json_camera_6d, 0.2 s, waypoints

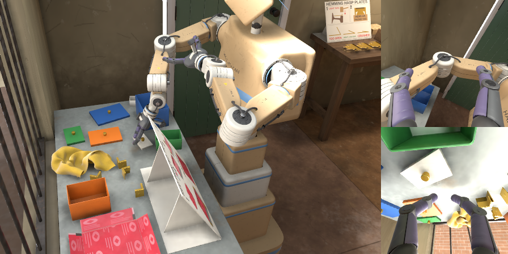R -243 52 1541, -48 72 50, 4 59 -81, 27, tips 0 -22 146, 0 21 147. L -38 -303 1355, -51 -47 72, 79 -59 18, 126, tips 0 75 146, 0 -74 147. Base. Camera 1018, 5 -80 -59
{"right": {"position": [-0.243, 0.052, 1.541], "rotation": [0.878, 0.362, 0.312, 0.041, 0.592, -0.805], "gripper": 0.027, "thumb": [0.000, -0.022, 0.146], "index": [0.000, 0.021, 0.147]}, "left": {"position": [-0.038, -0.303, 1.355], "rotation": [-0.341, -0.655, -0.674, 0.787, -0.592, 0.176], "gripper": 0.126, "thumb": [0.000, 0.075, 0.146], "index": [0.000, -0.074, 0.147]}, "base": [0.000, 0.000, 0.000]}

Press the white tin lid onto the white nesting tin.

{"right": {"position": [-0.214, 0.037, 1.573], "rotation": [0.879, 0.361, 0.311, 0.041, 0.593, -0.804], "gripper": 0.026, "thumb": [0.000, -0.022, 0.147], "index": [0.000, 0.021, 0.147]}, "left": {"position": [-0.038, -0.303, 1.355], "rotation": [-0.341, -0.656, -0.674, 0.787, -0.591, 0.177], "gripper": 0.126, "thumb": [0.000, 0.075, 0.146], "index": [0.000, -0.074, 0.147]}, "base": [0.001, 0.000, -0.001]}
